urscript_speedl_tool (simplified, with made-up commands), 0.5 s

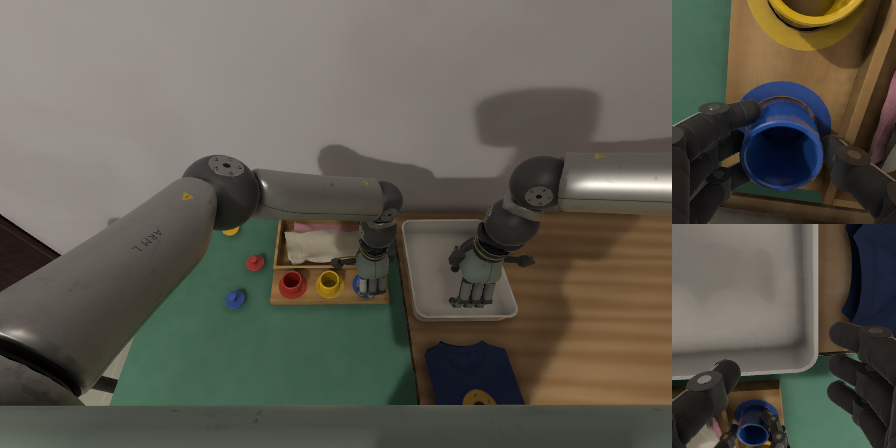R 273 626 283, -1 100 0, 1 0 -100, 59, tips 0 -39 145, 23 38 147, 0 38 146, -23 37 146. L 82 743 346, -1 100 -1, -10 1 99, 48, tips 0 32 145, 23 -24 146, 0 -34 147, -23 -25 146. Base. Camera 799, 0 82 58, 100 0 0

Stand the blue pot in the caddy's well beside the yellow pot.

right: speedl(in_tool([0.000, 0.000, 0.000, 0.00, 0.00, 0.00]), a=5)
right: rq_move(135)
right: set_thumb([0.000, 0.000, 0.000])
right: set_index([0.000, 0.000, 0.000])
right: set_middle([0.000, 0.000, 0.000])
right: set_ring([0.000, 0.000, 0.000])
left: speedl(in_tool([0.000, 0.001, -0.034, 0.00, 0.00, 0.00]), a=5)
left: rq_move(127)
left: set_thumb([0.000, 0.019, 0.000])
left: set_index([0.000, -0.024, 0.001])
left: set_middle([0.000, -0.016, -0.001])
left: set_ring([0.000, -0.024, 0.001])
set_base([0.000, 0.000, 0.000])
